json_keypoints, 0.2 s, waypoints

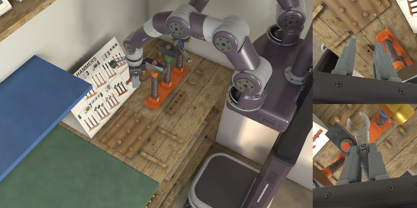R 492 -108 320, 31 -23 -92, -59 -81 1, 17. L 525 198 306, 0 0 -100, 63 -78 0, 32. Base. Camera -85 1026 1452, 32 -53 -79, -85 -53 1
{"right": {"points": [454.1, -79.5, 430.4, 502.5, -92.5, 319.7, 480.6, -122.8, 320.0]}, "left": {"points": [524.7, 197.9, 426.0, 541.2, 177.7, 306.0, 508.6, 218.0, 305.9]}, "base": [0.0, 0.0, 0.000]}

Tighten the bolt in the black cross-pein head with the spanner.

{"right": {"points": [474.5, -145.7, 430.1, 519.7, -162.6, 319.8, 509.2, -179.6, 320.0]}, "left": {"points": [524.8, 197.7, 426.2, 541.0, 176.7, 306.3, 508.9, 217.4, 306.1]}, "base": [0.3, -0.5, 0.000]}
